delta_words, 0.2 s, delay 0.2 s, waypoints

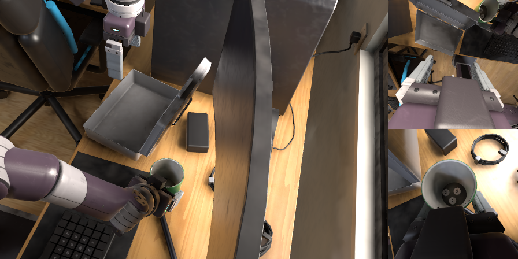R 36 888 480, 32 72 62, 87 3 -49, 78. L -67 614 633, 0 100 0, -26 0 -97, 94. Camera 1695, 10 80 59, 99 -13 0

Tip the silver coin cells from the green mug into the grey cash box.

R left 44 up 40 near 1 tipaway 7 cw 8 tipleft 13 close 10 L left 1 tipaway 0
